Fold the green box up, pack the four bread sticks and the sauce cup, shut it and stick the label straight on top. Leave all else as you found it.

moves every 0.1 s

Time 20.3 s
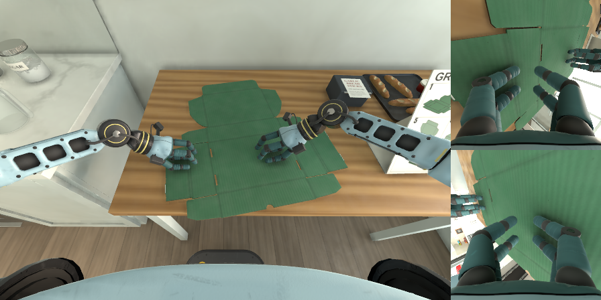C556 R532623329430571493571570508024t519479631i519519631m481519631r481480631e616568274 L472623324570571508570429508022t519521631i519483630m481483630r481521631e382565266 E500556

R464504499499507501500i500511502 L464503515500507500500i500481503m500481503
R466504499499506501500i500512502m500512502 L467504514500506500500
R470504499500505500500m500512502 L471504512500506500500i500481503m500481503
R474504498500505500500m500512502 L476504511500505500500i500481503m500481503
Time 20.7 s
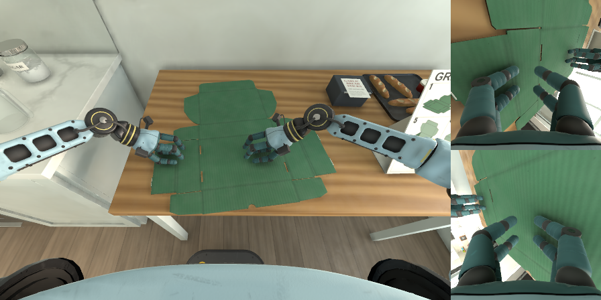C556 R522622329430571497571570503025t519479631i519520631m481520631r481480631e613569277 L462623328571571503571429503023t519521631i519482630m481481630r481521631e382565265 E500556

R480504499 L481504509i500480503m500480503
R485503499499503501500 L486503507500502500500
R490495499 L490495504m500480503
R495485499m500512502 L493486502500501500500i500480502
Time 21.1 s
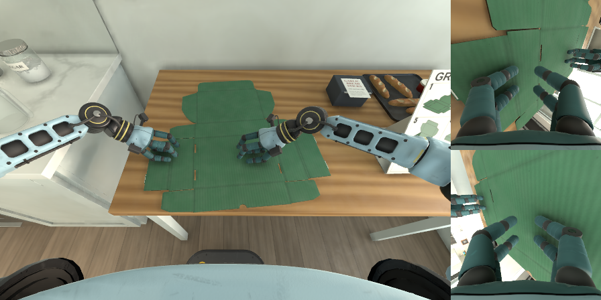C556 R518622328430571500571570500027t519479631i519522631m481522631r481480631e612569279 L457622330571571501571429501025t519521631i519479631m481479631r481521631e382565265 E500556

R502479494m500510502 L493480497i500481502m500481502
R512474487i500505501m500506501 L492478490i500486501m500486501
R526473477i500495499m500494499 L490477480i500494500m500493500
R539475469i500491499m500491499 L487477472i500510499m500509499
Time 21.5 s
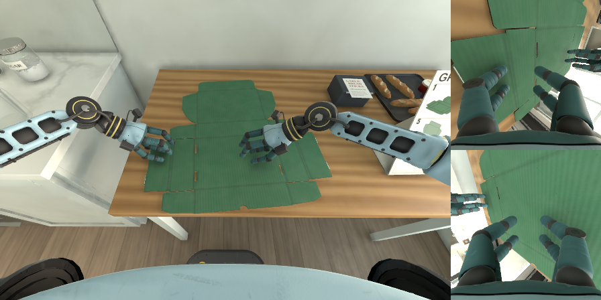C556 R521615324429571500571571500035t519479631i519530633m481530633r481480631e617566273 L455616327571571501570429501042t519521631i519462633m481463633r481521631e381561260 E500556

R551482464m500491499 L484481464i500515498m500515498
R559491460i500495499m500494499 L482487457i500515498m500515498
R563498457i500497499 L481494451
R565502456 L481499449m500505499
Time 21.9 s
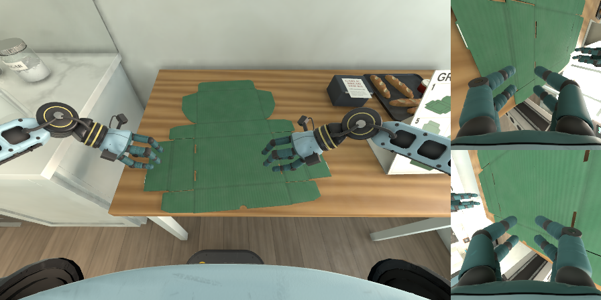C556 R538611313429571501571571500027t519479631i519522631m481522632r481480631e627559256 L450611315571571501571429500027t519521631i519477631m481477632r481521631e376555248 E500556

R562504458 L483502452
R557504462 L485504457
R547503469e503478455 L488504465e498485469
R537502476 L490503473e500490475
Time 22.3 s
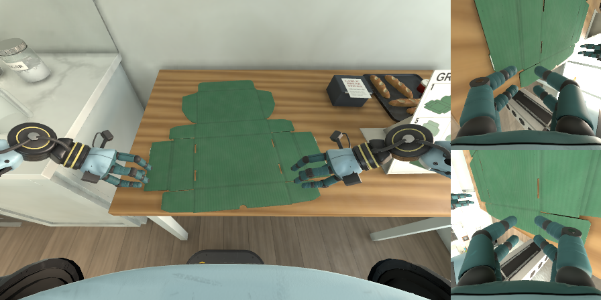C556 R556612302429570500570571500026t519479631i519521631m481521631r481480631e630549238 L445612302571571501571429500026t519521631i519479631m481479631r481521631e375548236 E500556

R524501484 L494502482
hold
hold
hold
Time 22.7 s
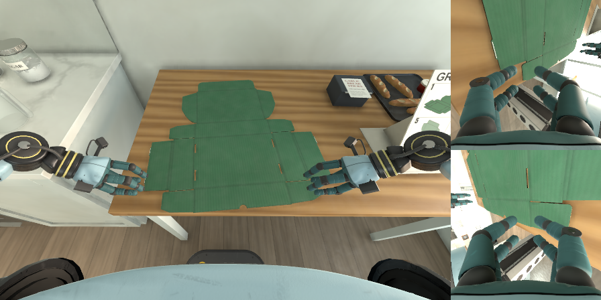C556 R562612298429570500570571500026t519479631i519521631m481521631r481480631e630547232 L443613297571570501570429500026t519521631i519479631m481479631r481521631e375547232 E500556

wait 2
R500500499
hold
R500501499
hold
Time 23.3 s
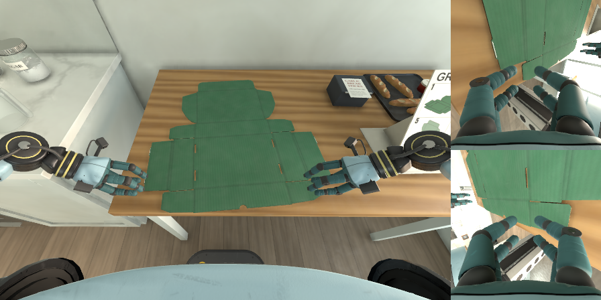C556 R562612298429570500570571500026t519479631i519521631m481521631r481480631e630547232 L443613297571570500570429500026t519521631i519479631m481479631r481521631e375547232 E500556

hold
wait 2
Le499504498
Le499508497
Re501501500 Le500512496
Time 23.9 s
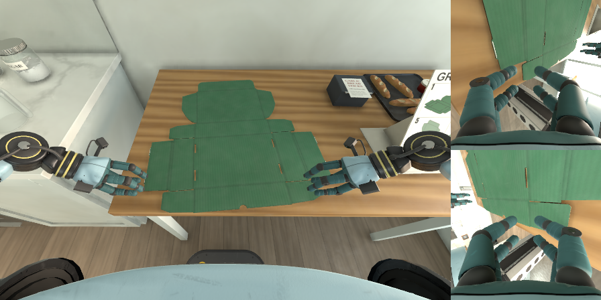C556 R562612298429570500570571500026t519479631i519521631m481521631r481480631e630547232 L443613297571570501570429500026t519521631i519479631m481479631r481521631e375548231 E500556

Re501500500 Le500513495
Re501500500 Le500514495
Le501514495
Le502515495
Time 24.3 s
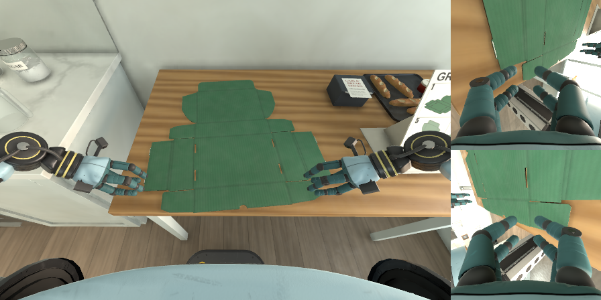C556 R562612298429570500570571500026t519479631i519521631m481521631r481480631e630547232 L443612297571570501570429500026t519521631i519479631m481479631r481521631e375552230 E500556

Le502517495
L500499499e502519493
Le503521494
Le504524494
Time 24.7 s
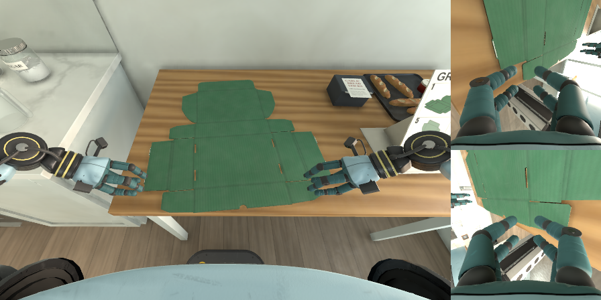C556 R562612298429570500570571500026t519479631i519521631m481521631r481480631e630547232 L443613297571570501570429500026t519521631i519479631m481479631r481521631e376558228 E500556

Le505527493
Le507532493
Le508531494
hold
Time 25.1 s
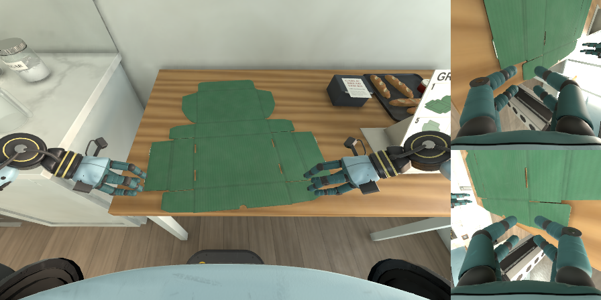C556 R562612298429570500570571500026t519479631i519521631m481521631r481480631e630547232 L443613297571570500570429501026t519521631i519479631m481479631r481521631e378567225 E500556

hold
hold
hold
hold
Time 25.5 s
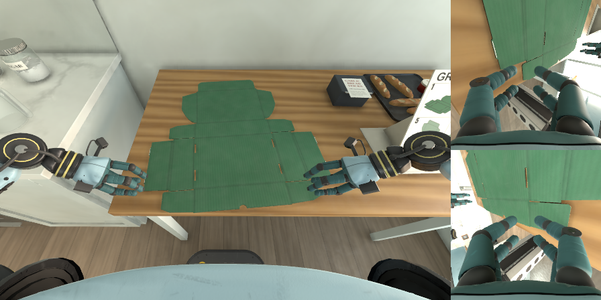C556 R562612298429570500570571500026t519479631i519521631m481521631r481480631e630547232 L443613297571570500570429500026t519521631i519479631m481479631r481521631e378569225 E500556

R508503501500498499500 L507502494500498500500e500498496
R517506502500496499500 L516506488500497500500e500496491
R527511504501494499500 L526511480500495500500e500491488
R531514504501493500500 L531514476500494500500e499486488
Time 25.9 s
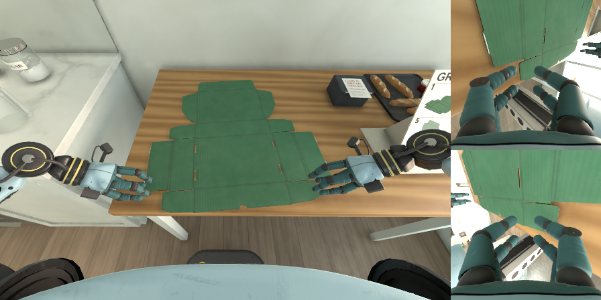C556 R567615299430571497571570503026t519479631i519521631m481521631r481480631e630548233 L448615294571571503571429503026t519521631i519479631m481479631r481521631e379568223 E500556

R526519504501494500500 L529517479500494500500e497483495
R516522503 L523520485e495482505
R506520501500498499500 L515519491e495485510
R500516500 L509516495500499500500e496487514
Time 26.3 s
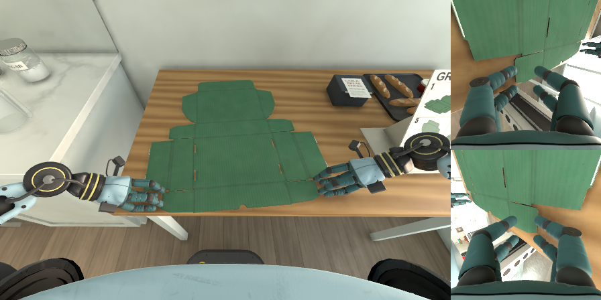C556 R572621300430571494571571506026t519479631i519521631m481521631r481480631e630550236 L455621289571571506570429506026t519521631i519479631m481479631r481521631e377563223 E500556

R495510499 L508510498e496489514
R492505498 L509506499e496490514
R490502498 L510502500e497491516
R490501498 L509501500e497491514
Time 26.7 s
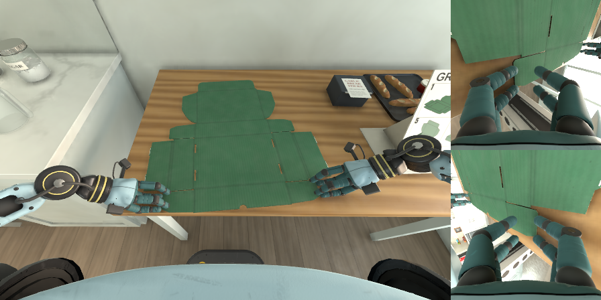C556 R571623300430572494571570507025t519479631i519520631m481520631r481480631e630550238 L458623290570571506571430506025t519521631i519480631m481480631r481521631e376560228 E500556

R490501498i500501500m500501500 L505500501
R488501498500501501500 L501500504500501499500
R484501498 L496501507500502499500
R479502497500503502500 L490501511500503499500i500501501e498493512
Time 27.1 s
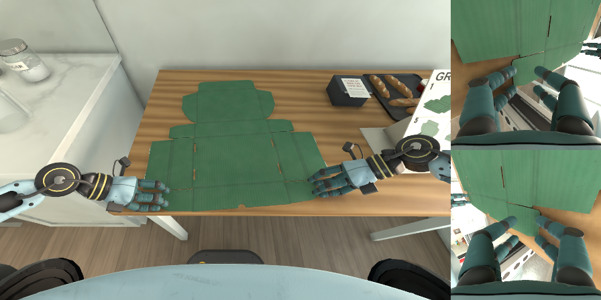C556 R569622300431572495572569506028t519479631i519523631m481523631r481480631e630550238 L457622291570572505571430506027t519521631i519478631m481478631r481521631e375558230 E500556

R475502497500504502500i500497501 L485502514500504499500e498492513
R473502497499504502500m500497501 L482502515500505499500i500502501e498492514
R473503497499504502500i500496501m500496501 L482502515500505498500m500502501e498492514
R474503497499504502500 L484502514500505498500i500502501m500502501e499494514
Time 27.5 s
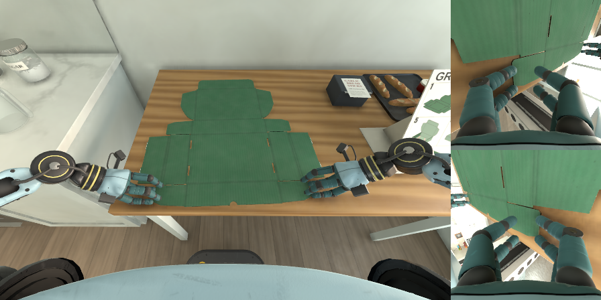C556 R563622299431573498572569503028t519479631i519523631m481523631r481480631e630550238 L451622295570572502572430503026t519521631i519478631m481478631r481521631e375556233 E500556

R477503497i500495500m500495501 L487502512i500502501e499495512
R480503498500502502500 L491502509500503499500m500502500e499496510
Ri500495500 L496502506i500503501
Rm500495500 Lm500502500
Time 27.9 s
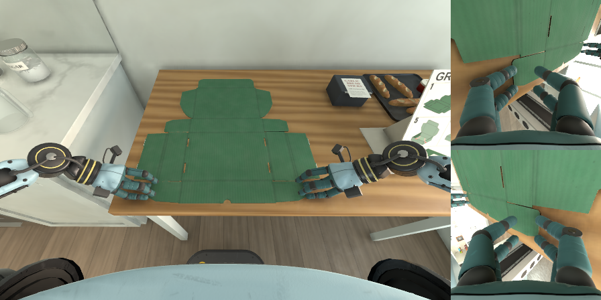C556 R560622299431573500573569501027t519479631i519522632m481522631r481480631e630550238 L447622298570572500572430501026t519521631i519479631m481479631r481521631e375555236 E500556

Ri500495500 Lm500503500
Ri500494499m500494500 Li500503500
R491503499
hold
Ri500494499
R492502499 L505501499m500503499
R493500499i500493499m500493499 L506499499
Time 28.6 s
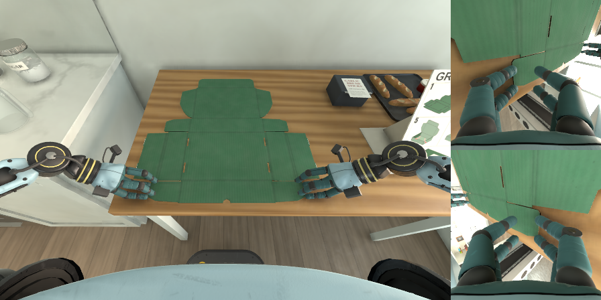C556 R559622299431573500573569501027t519479631i519522631m481522632r481480631e630551238 L447622298569572500572431501026t519521631i519478632m481478631r481521631e375555236 E500556

R492496499 L507495499
R491491499 L508491499m500504499
R490486499 L509486499i500506499m500506499
R489481499i500490498m500490498 L510481498i500509498m500509498
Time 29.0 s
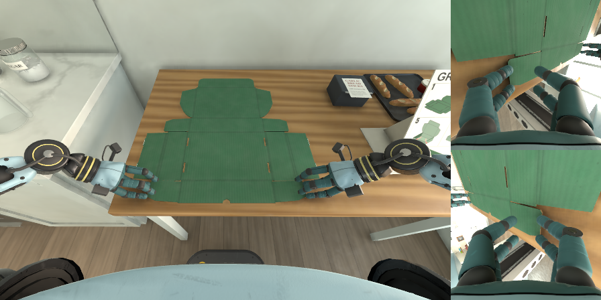C556 R559619299431573500573569501030t519479631i519525632m481525632r481480631e630550237 L448619298569572500572431501032t519521631i519472633m481472632r481521631e375554235 E500556

R487479499i500489497 L513478498i500512498m500512498
R484478498i500487497m500487497 L515478498i500514497m500514497
R481479498i500486496m500486497 L518479498i500517497m500516497
R481482498m500485497 L518482498i500518496m500518496
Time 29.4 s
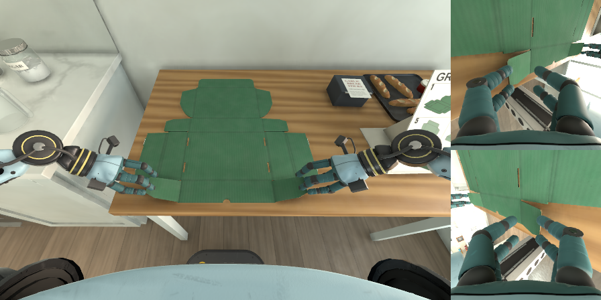C556 R557612299432574500574568501028t519479631i519524631m481524631r481480631e630549236 L450612299568573501573432501032t519521631i519472632m481472632r481521631e375554234 E500556

R488490498i500486496m500485497 L512490498i500519496m500519496
R499501499i500488497 L502500498i500518496m500518496
R512512499 L489512498i500513497
R523519499i500499501m500499501 L479519498i500505500m500504500
